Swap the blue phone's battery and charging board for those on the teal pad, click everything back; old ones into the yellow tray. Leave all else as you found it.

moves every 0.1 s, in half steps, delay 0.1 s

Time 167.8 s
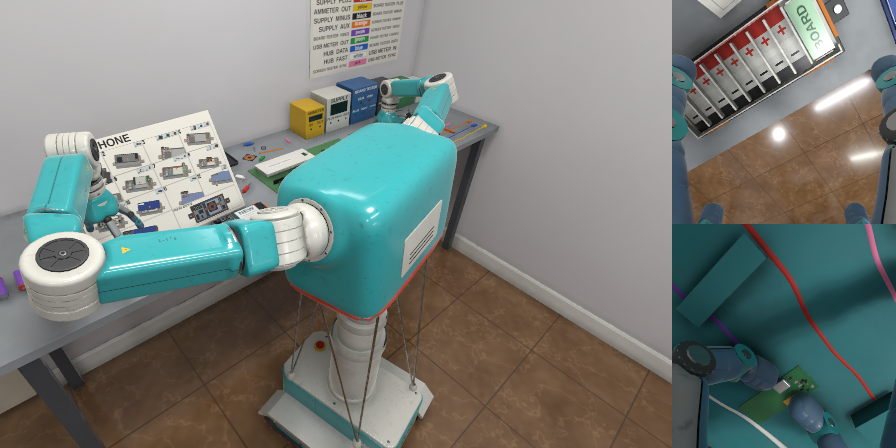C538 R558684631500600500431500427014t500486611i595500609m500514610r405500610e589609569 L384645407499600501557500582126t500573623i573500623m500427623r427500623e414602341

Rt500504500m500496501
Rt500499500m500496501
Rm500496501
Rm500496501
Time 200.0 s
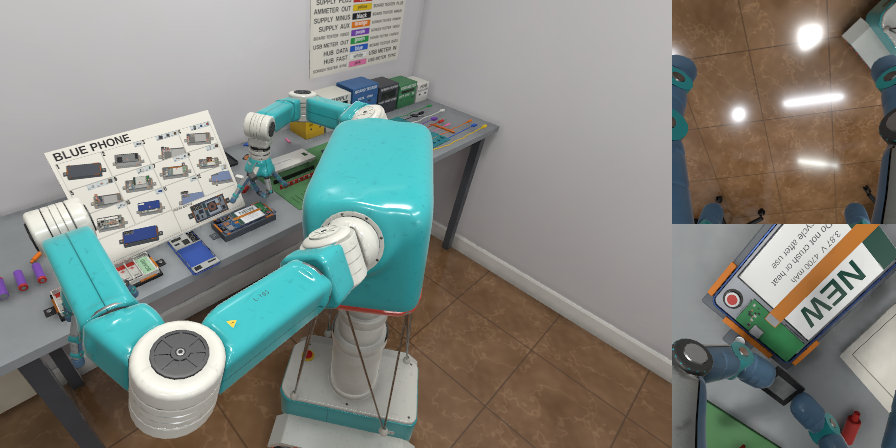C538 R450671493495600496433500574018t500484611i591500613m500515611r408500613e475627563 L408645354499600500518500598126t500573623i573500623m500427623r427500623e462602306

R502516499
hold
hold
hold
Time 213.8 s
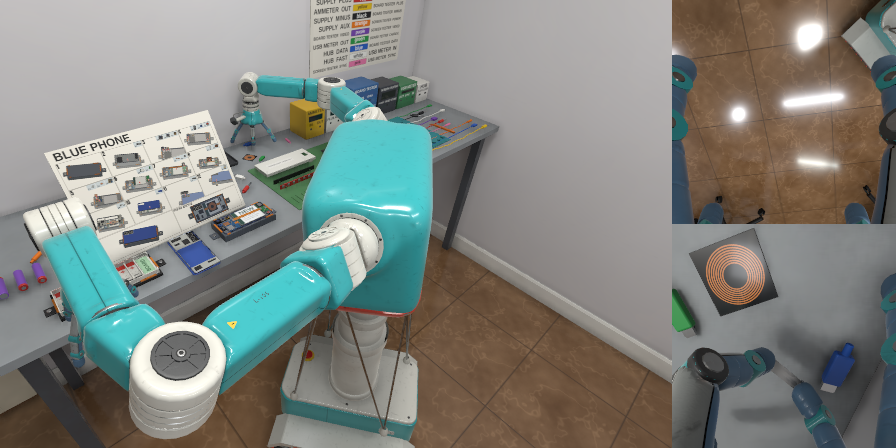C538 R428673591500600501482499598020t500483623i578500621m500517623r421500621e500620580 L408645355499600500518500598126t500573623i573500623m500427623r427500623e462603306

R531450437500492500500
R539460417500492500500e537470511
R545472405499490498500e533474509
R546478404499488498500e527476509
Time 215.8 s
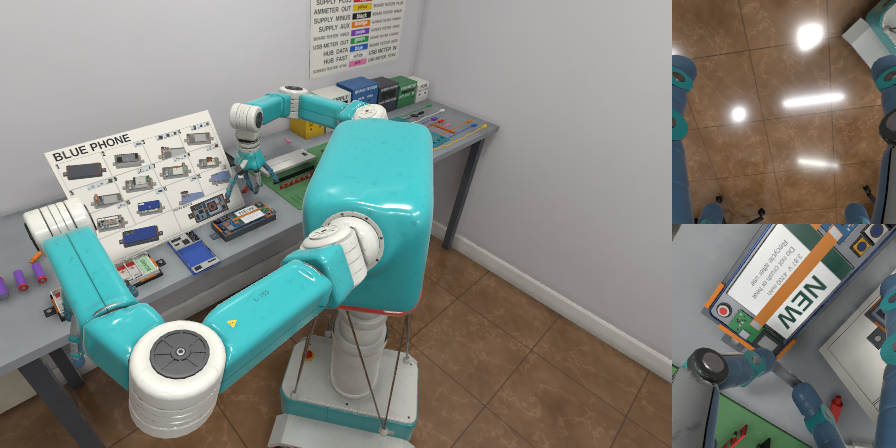C538 R445662488500600500437500578020t500483623i577500622m500517623r421500621e469621557 L408645355499600500518500598126t500573623i573500623m500427623r427500623e462602306

R459522417498492501500
R466530432500492500500
R478532456
R490530478
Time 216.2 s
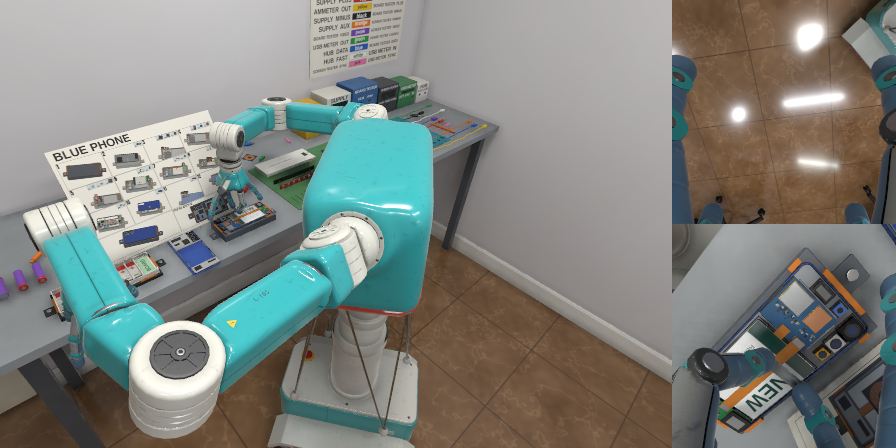C538 R436668472501600500433501574020t500483623i577500622m500517623r421500621e459625540 L408645354499600500518500598126t500573623i573500623m500427623r427500623e462602306

R498522494
R500510500
hold
hold
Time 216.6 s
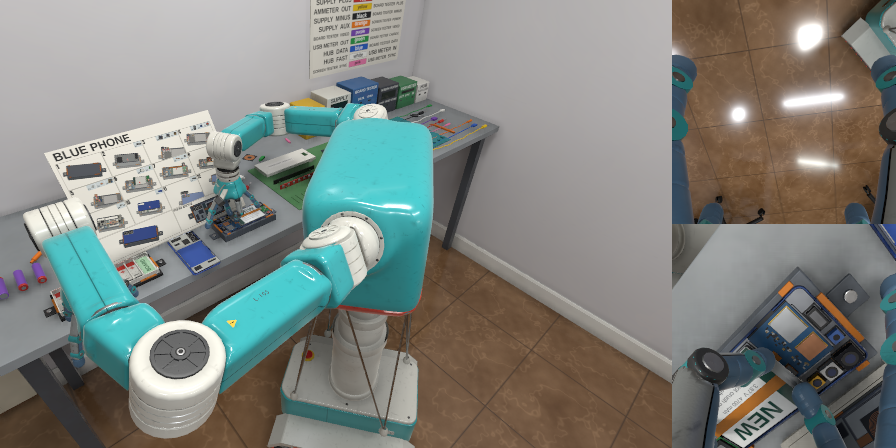C538 R435672470500600500433501574020t500483623i577500622m500517623r421500621e458627538 L408645355499600500518500598126t500573623i573500623m500427623r427500623e462602306

hold
R503500500500498500500t500511495m500485493r501500500
R503504500t500509496m500487494
R503506500501498502500m500489495r502500501
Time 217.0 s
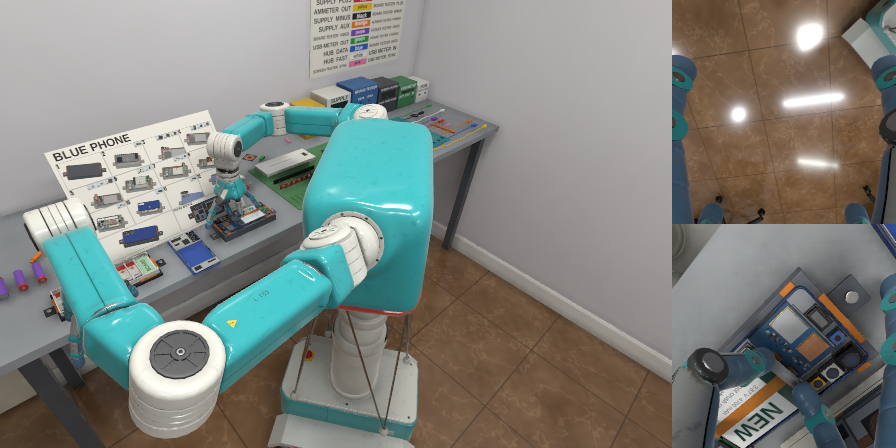C538 R435672470500600500432501574020t500483623i577500622m500517623r421500621e458628538 L408645355499600500518500598126t500573623i573500623m500427623r427500623e462602306

R503504500t500507497m500490495r503500501
R502504499i501500499r501500501
R500504500m500491496r500500499
R501502502t500506497i502500499r498500499
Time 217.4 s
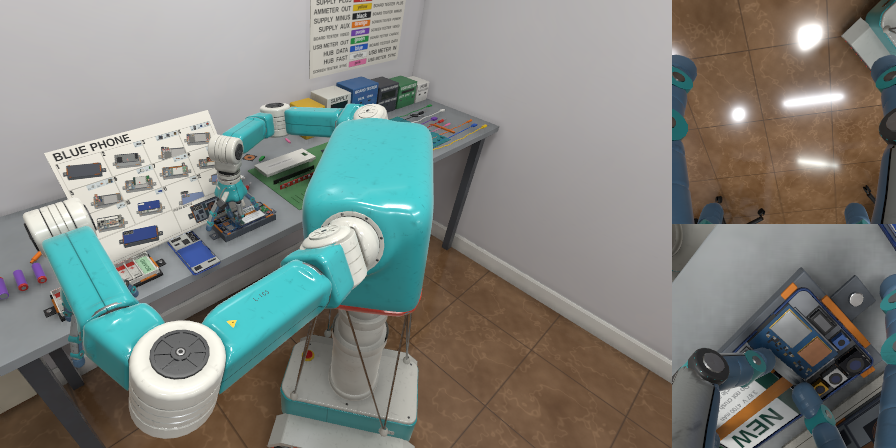C538 R435674470500600500432500573020t500483623i577500621m500517623r423500622e458628538 L408645355499600500518500598126t500573623i573500623m500427623r427500623e462602306

R501504502i502500499m500492496r497500498
Ri502500499
Rt500506498i502500499m500492497r497500498
Rr497500499
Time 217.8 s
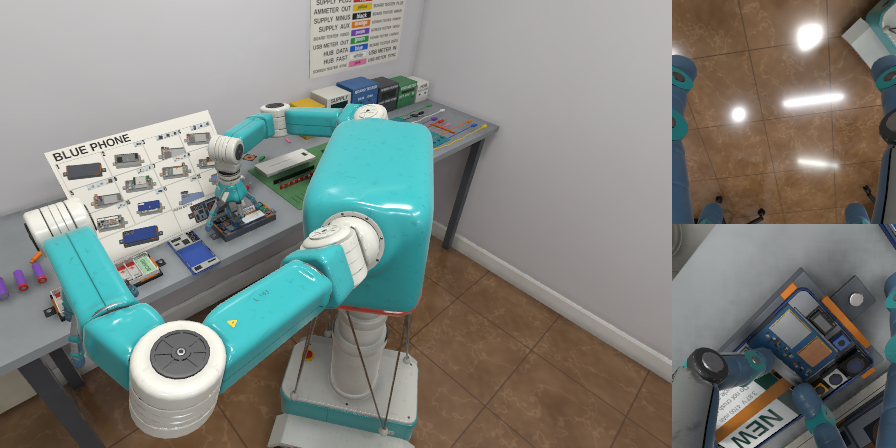C538 R435674470500600500432500573020t500483623i579500620m500517623r421500620e458629538 L408645355499600500518500598126t500573623i573500623m500427623r427500623e462602306

hold
Ri502500499m500493497r498500499
R502500499t500503498i505500497m500495498r496500498
R502498499t500499499i510500494m500501499r490500493
Rt500496500i511500493m500504500r489500492
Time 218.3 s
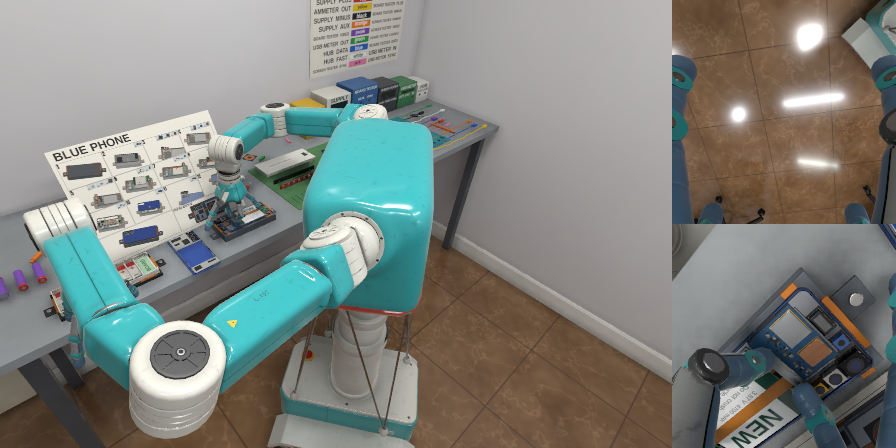C538 R435674470500600500432500573020t500483623i581500619m500517623r418500619e458629538 L408645354499600500518500598126t500573623i573500623m500427623r427500623e462602306

R501496502t500495500i509500493m500505500r490500492
R501490502i506500495r493500494
R503482500
R502486499i502500498m500501500
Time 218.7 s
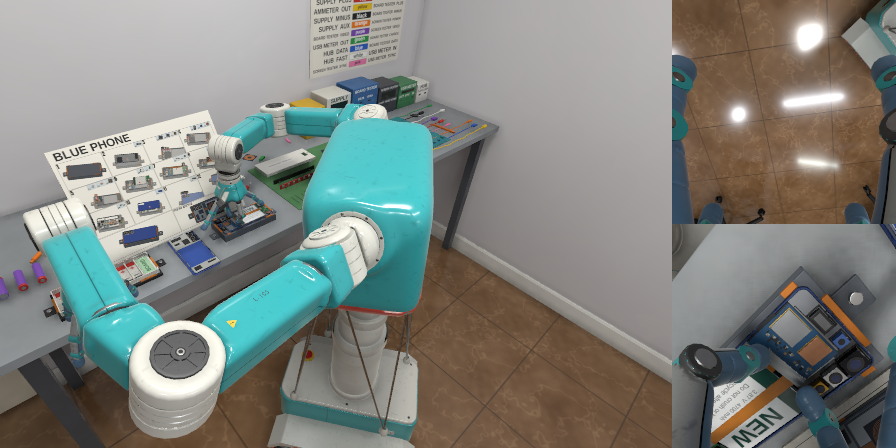C538 R435674470500600500432500573029t500479623i591500613m500521623r406500610e458628538 L408645355499600500518500598126t500573623i573500623m500427623r427500623e462602306

Ri503500497
Ri503500497
Ri505500496
Rt500504500m500496500
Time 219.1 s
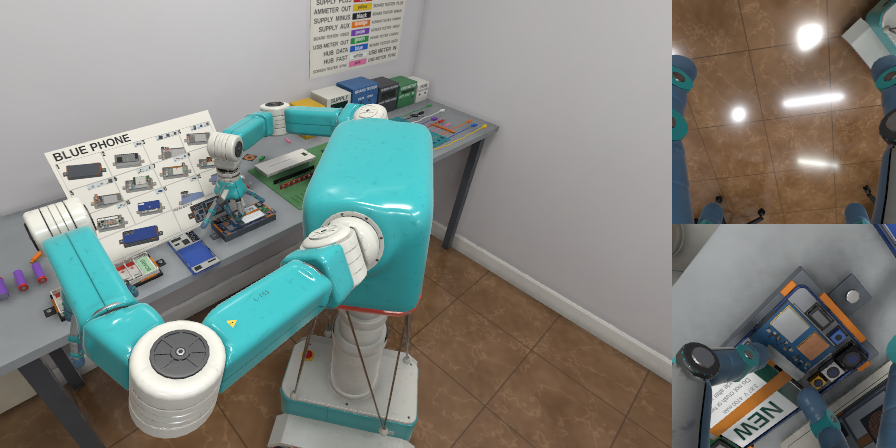C538 R435672470500600500432500573030t500478623i591500613m500522623r404500608e458628538 L408645355499600500518500598126t500573623i573500623m500427623r427500623e462602306

Rm500495500
Rt500504500
Rt500504500m500495500
Rt500504500m500495500
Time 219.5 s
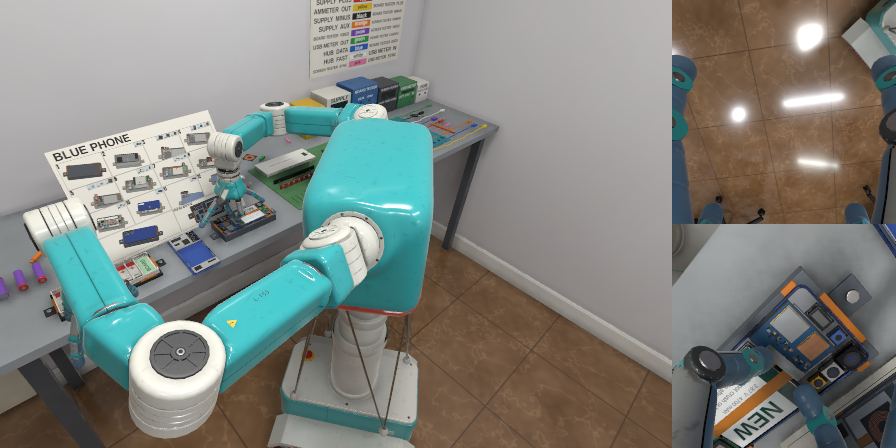C538 R435672470500600500432500573022t500482623i596500609m500518623r404500608e458628538 L408645355499600500518500598126t500573623i573500623m500427623r427500623e462602306

Rt500504500m500495500
Rt500504500m500495500
Rt500504500m500495500
Rt500504500m500496500
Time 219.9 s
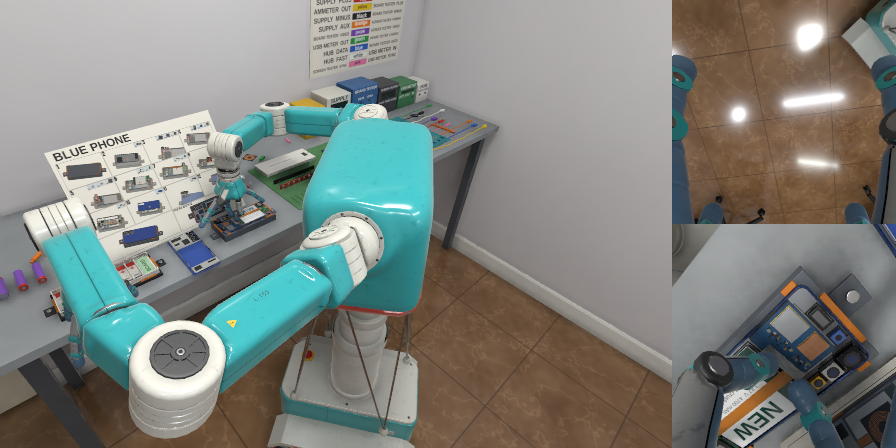C538 R435672470500600500432500573013t500486623i596500609m500513623r404500608e458628538 L408645355499600500518500598126t500573623i573500623m500427623r427500623e462602306

Rt500502499m500496498
Rt500505497i499500501m500491495r501500501
Rt500501500i500500499m500498499r499500500
Rt500504499i499500501m500494498r501500501
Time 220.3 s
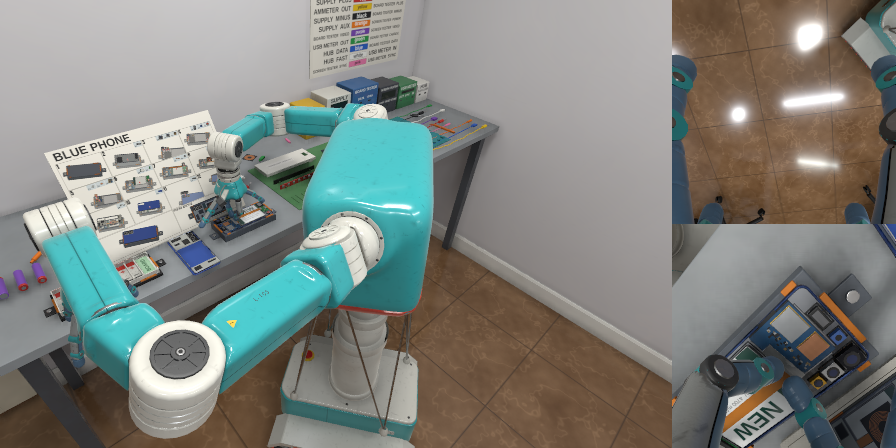C538 R435672470500600500432500573001t500491621i596500609m500506621r404500609e458628538 L408645355499600500518500598126t500573623i573500623m500427623r427500623e462602306

Rt500506497i497500503m500492495r504500503
Rt500508495i495500504m500489493r505500504
R502498499t500498502i503500498m500505503r499500499
R502500496
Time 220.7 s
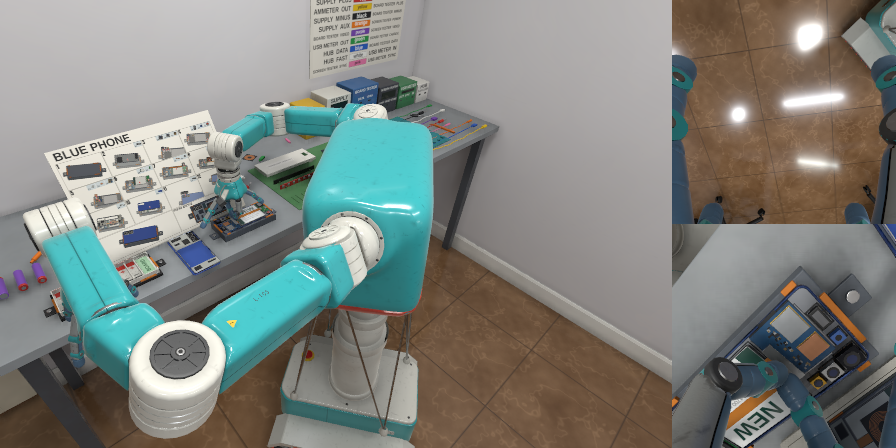C538 R435672470500600500432500573000t500494621i592500612m500503620r407500611e458628538 L408645355499600500518500598126t500573623i573500623m500427623r427500623e462602306

R502506496
R502510499
R503510500r499500499
R503510500
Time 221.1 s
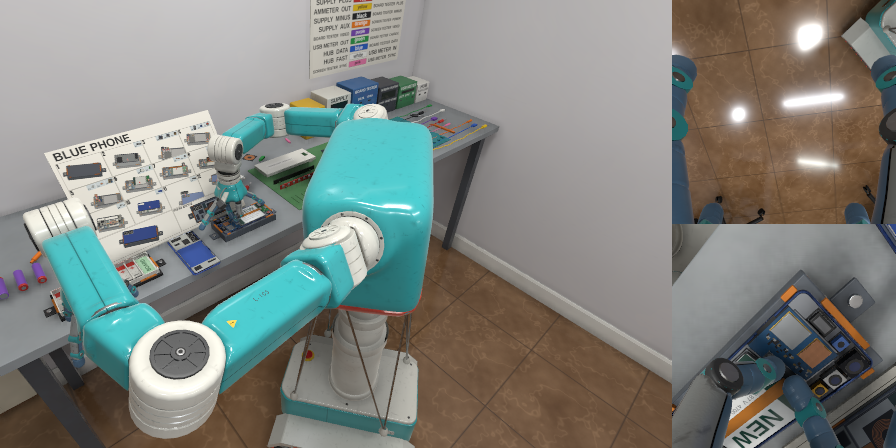C538 R435674470500600500432500573004t500491623i596500609m500508623r405500609e458628537 L408645355499600500518500598126t500573623i573500623m500427623r427500623e462602306

hold
hold
R500498500
R500486500e498486501
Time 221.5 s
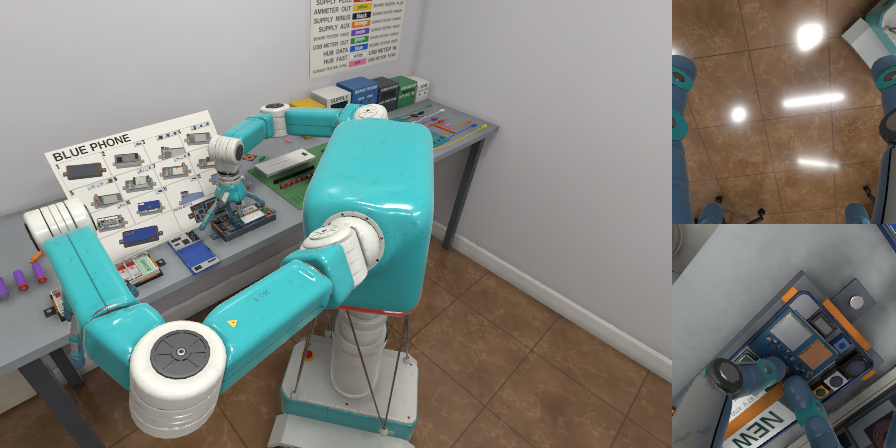C538 R436674470499600500432500573003t500492623i596500608m500509623r404500608e458629538 L408645354499600500518500598126t500573623i573500623m500427623r427500623e462602306

R503476500
R507472502
R513474510
R521478519
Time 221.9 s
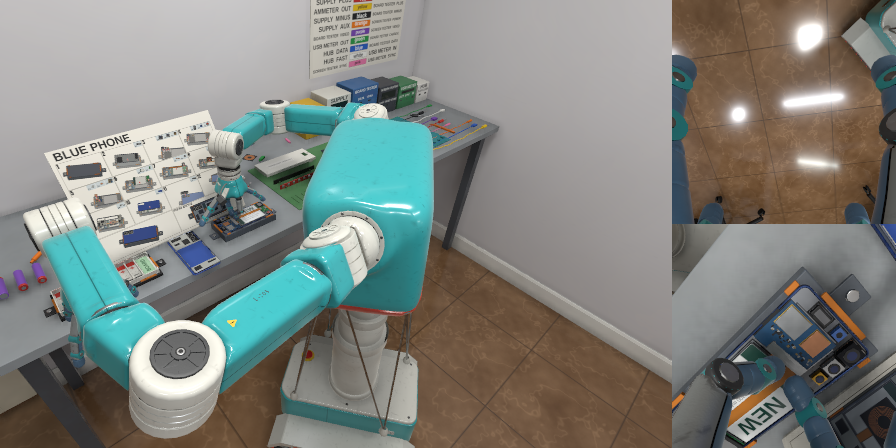C538 R436670470500600500432500573004t500491623i596500608m500509623r404500608e458626538 L408645354499600500518500598126t500573623i573500623m500427623r427500623e462602306

R522486521
R518494516499500498500
R511496507
hold
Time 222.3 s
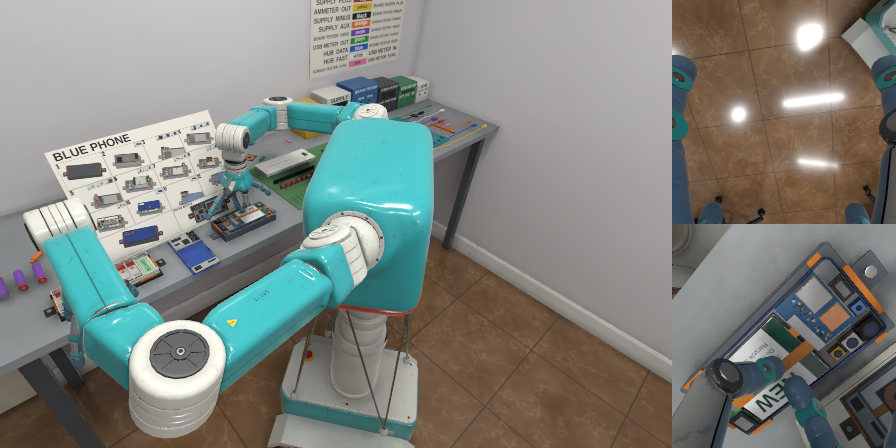C538 R440668474500600500432500573004t500491623i596500608m500509623r404500608e460625542 L408645355499600500518500598126t500573623i573500623m500427623r427500623e462602306

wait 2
Rt500497501i499500501m500503501r501500501
Rt500482505i494500505m500518505r506500505
Rt500462507i485500511m500541506r514500511
Rt500452502i479500513m500556500r520500513
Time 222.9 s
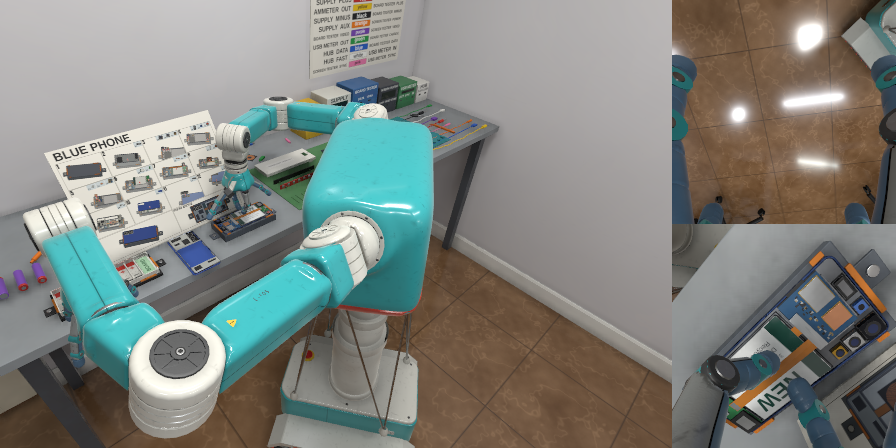C538 R440668474500600500432501573021t500482626i594500611m500517626r406500610e460625542 L408645355499600500518500598126t500573623i573500623m500427623r427500623e462602306

Rt500457497i481500511m500544497r519500511
Rt500472494i488500506m500529494
Rt500483495m500516495
Rt500490497
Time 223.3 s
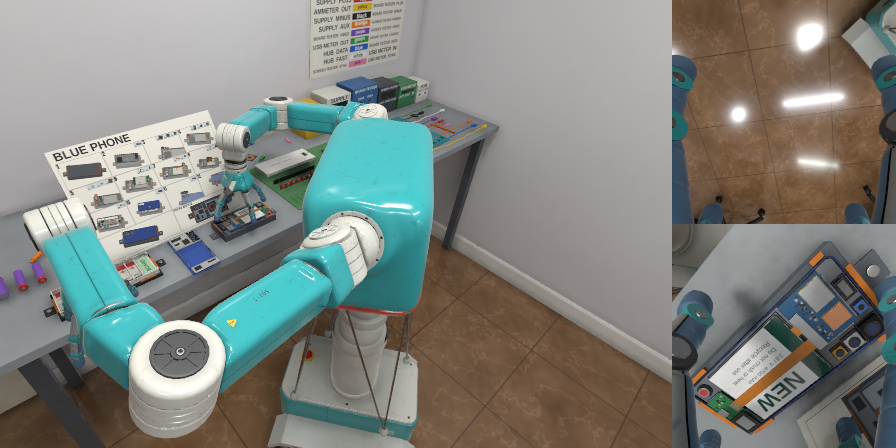C538 R440668474500600500432501573119t500434626i574500623m500566626r426500623e460625542 L408645355499600500518500598126t500573623i573500623m500427623r427500623e462602306

Rt500494498
hold
R503492503t500509500i491500500m500492500r509500500
R506480508500498500500t500513500i487500500m500488500r512500500
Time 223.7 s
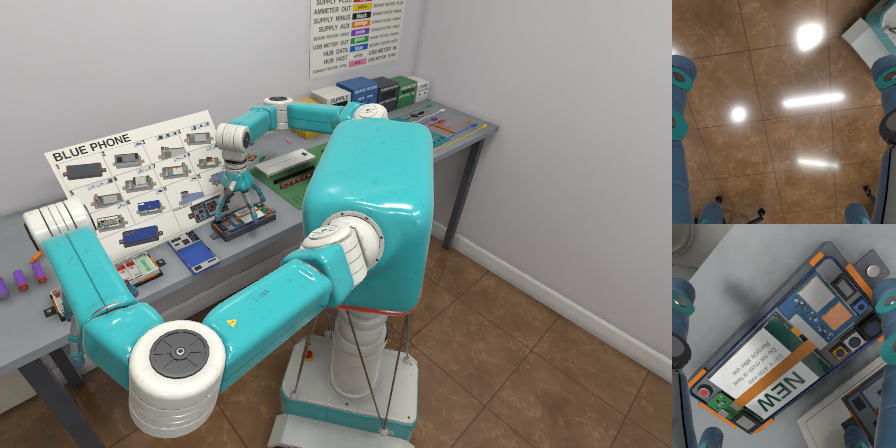C538 R440668474500600500432501573126t500426623i573500623m500572623r427500623e460625542 L408645355499600500518500598126t500573623i573500623m500427623r427500623e462602306

R517474525500496500500i488500500r511500500
R532474549500490500500t500509499i489500499m500490499r510500499e526468551
R539478574500486500500t500506500i489500500m500490500r511500500e544458575
R536480589500484500500t500506500i488500500m500489500r511500500
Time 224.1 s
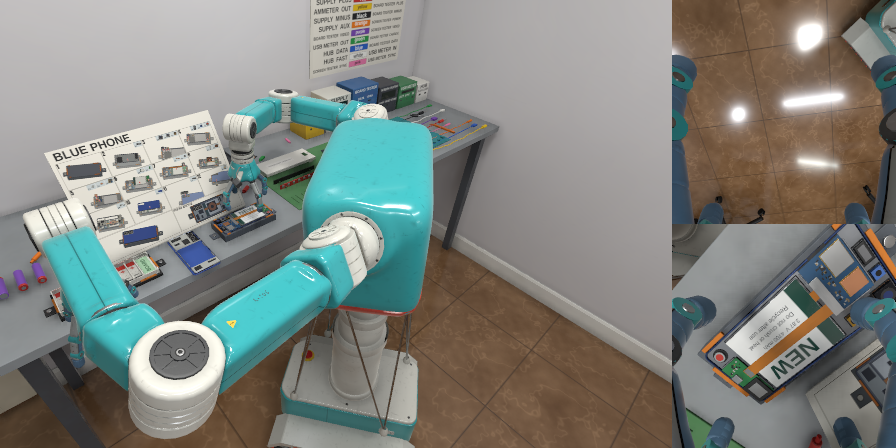C538 R445663482500600500428500569104t500441623i558500623m500558623r442500623e463621548 L408645355499600500518500598126t500573623i573500623m500427623r427500623e462602306

R526486597500482500500t500505500i488500500m500489500r512500500
R513492602500480500500t500506500i488500500m500489500r512500500
R497496605503478500500t500507500i488500500m500489500r512500500
R486502604503480500500t500509500i488500500m500488500r512500500
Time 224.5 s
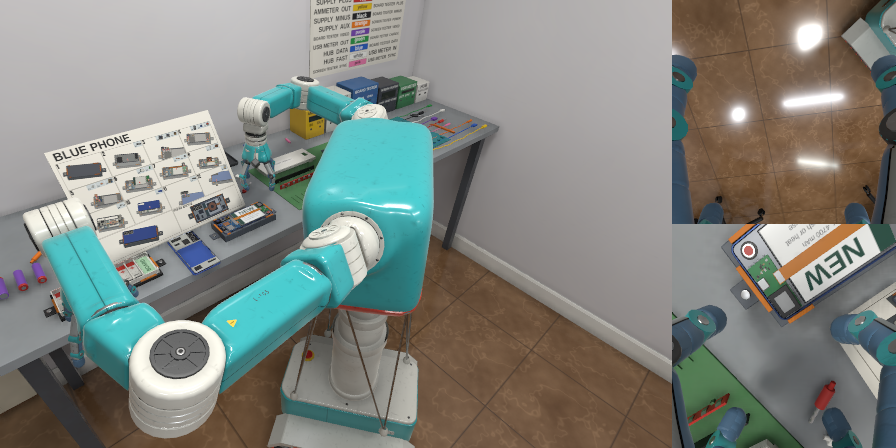C538 R449661503500600499419500558085t500448623i544500623m500546623r455500623e477616566 L408645355499600500518500598126t500573623i573500623m500427623r427500623e462602306

R476504601500482500500t500509500i488500500m500488500r512500500
R470506601500482500500t500509500i488500500m500488500r512500500
R468506600501482502500t500511500i493500500m500488500r511500500
R465508597501482502500t500512500i495500500m500494500r506500500
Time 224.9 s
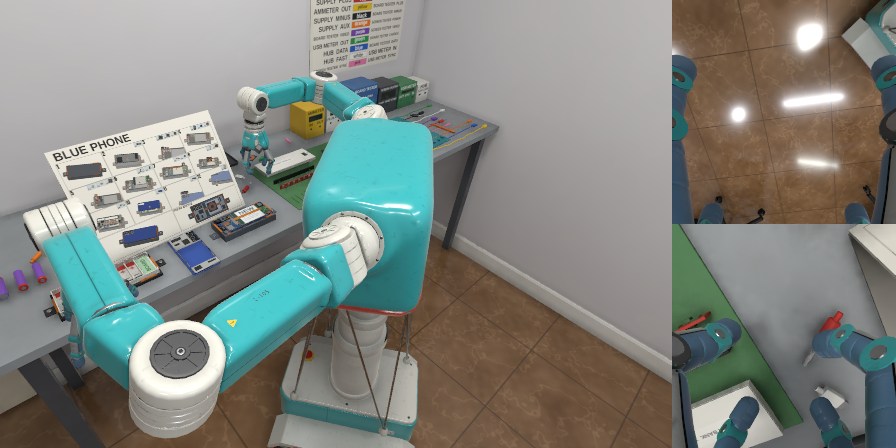C538 R443663525500600499411500547061t500458623i531500623m500533624r468500623e492615576 L408645355499600500518500598126t500573623i573500623m500427623r427500623e462602306

R465508597502484499500t500512500i496500500m500495500r504500500
R466506599502484499500t500502499i497500499m500496499r503500499
R468506597501484502500t500504498i490500497m500490497r509500497
R468508597501486502500t500501500i499500500m500498500r501500500
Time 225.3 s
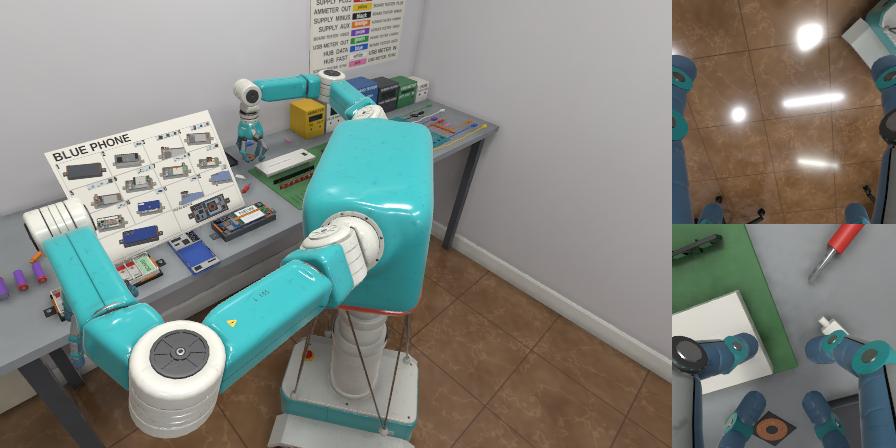C538 R436665546501600499406501535044t500469623i526500623m500526623r474500623e499614580 L408645355499600500518500598126t500573623i573500623m500427623r427500623e462602306

R468512597501488502500t500507499i495500498m500494498r505500498
R471520595501488502500t500509498i492500497m500492497r508500497
R477528583503488500500t500501501i502500501m500503501r498500501
R484536564503492500500t500501500i499500500m500499500r501500500
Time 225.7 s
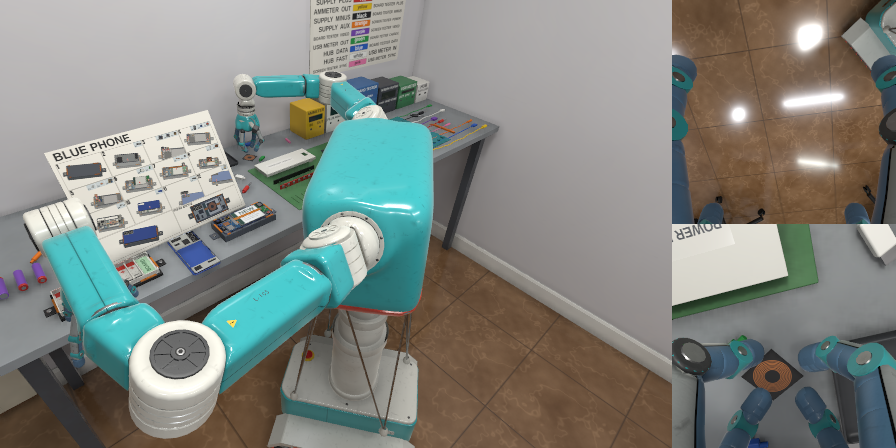C538 R429669567500600500404500527029t500476621i519500620m500518621r481500621e500616580 L408645355499600500518500598126t500573623i573500623m500427623r427500623e462602306

R490538542500496500500t500498502i507500503m500508503r493500503
R497532518500498500500m500505501
R498522504
hold
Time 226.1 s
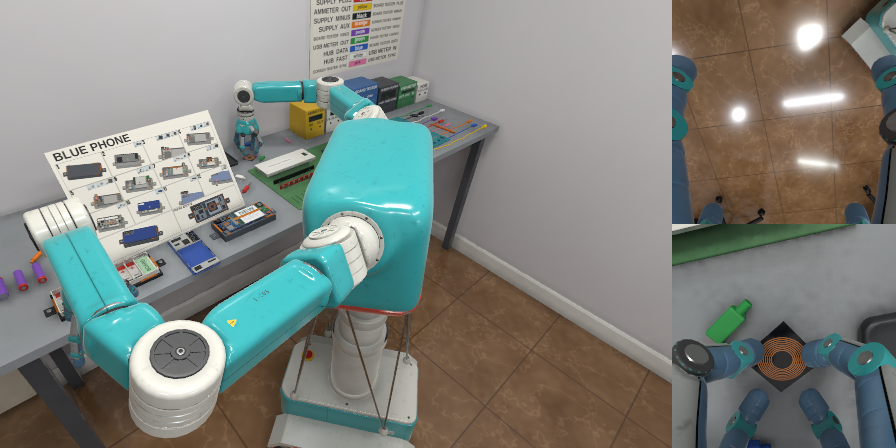C538 R427676575500600500403501524036t500474623i524500623m500523623r477500623e499619579 L408645355499600500518500598126t500573623i573500623m500427623r427500623e462602306

Rr499500500
hold
hold
R503504500
R503510503
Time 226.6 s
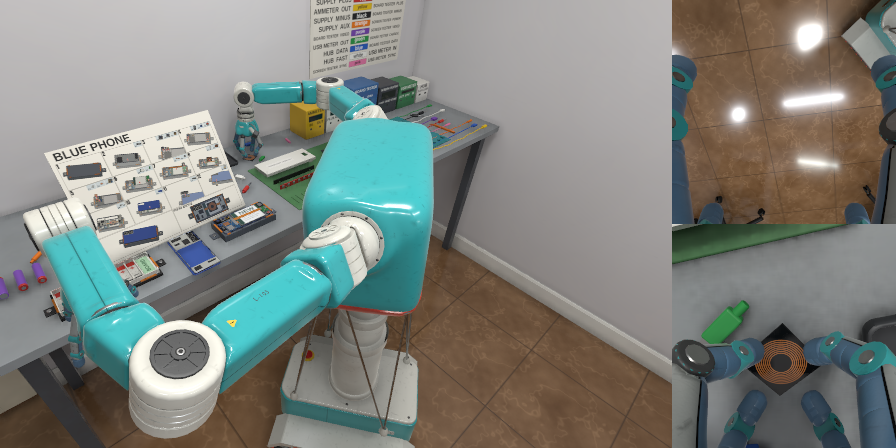C538 R427678575500600500403500524038t500474623i525500623m500526623r475500623e499620579 L408645355499600500518500598126t500573623i573500623m500427623r427500623e462602306

R503512503
R503510503501502502500
R501506502
R501504502
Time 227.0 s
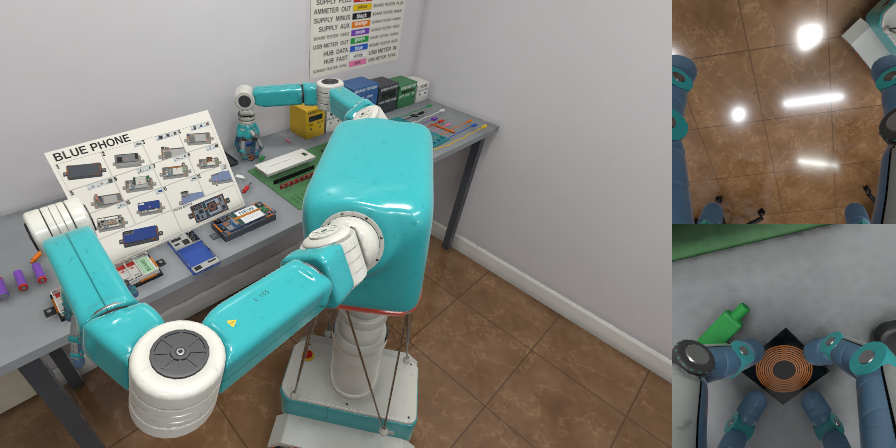C538 R427681575500600500403500524038t500474623i525500623m500526623r475500623e499621579 L408645355499600500518500598126t500573623i573500623m500427623r427500623e462602306

R502504499
R502504499
R502504499
R502508499
hold
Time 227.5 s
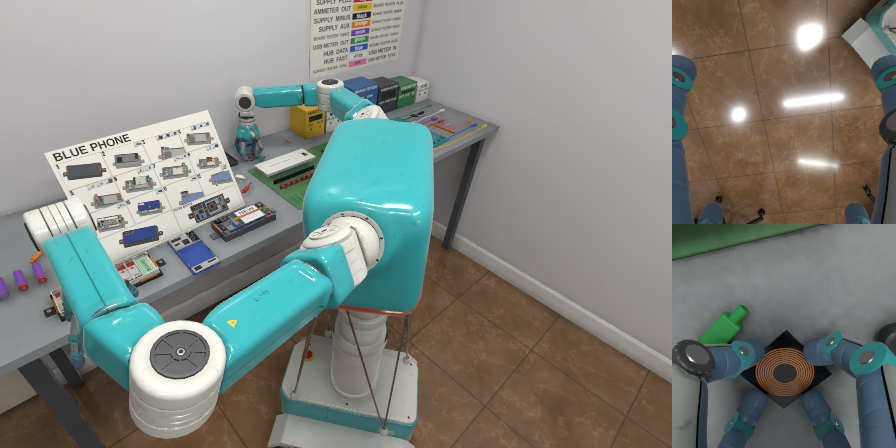C538 R427681575499600501403499525038t500474623i525500623m500526623r475500623e499622579 L408645354499600500518500598126t500573623i573500623m500427623r427500623e462602306

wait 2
R500506500t500504500i496500500m500496500r504500500
Rt500505500i495500500m500495500r505500500
Rr505500500
Rt500505500i495500500m500495500r505500500
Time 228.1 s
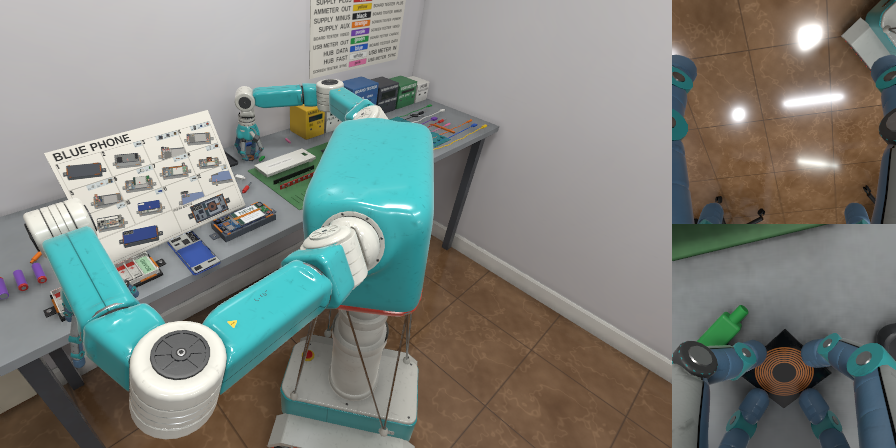C538 R427681575500600500403500524033t500477623i523500623m500523623r477500623e499622579 L408645354499600500518500598126t500573623i573500623m500427623r427500623e462602306

Rt500501499i498500499m500497499r503500499
Rt500502499i494500498m500494498r506500498
R503506500
R503502500
R503496500
R503490500
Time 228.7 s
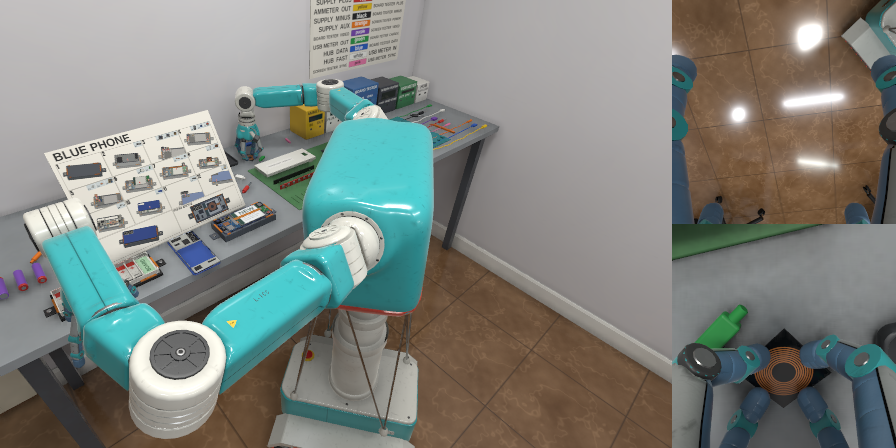C538 R427681575499600501403499524029t500479623i522500623m500522624r478500623e499622579 L408645354499600500518500598126t500573623i573500623m500427623r427500623e462602306

R502482499
R500476500
R500476500
R501484502
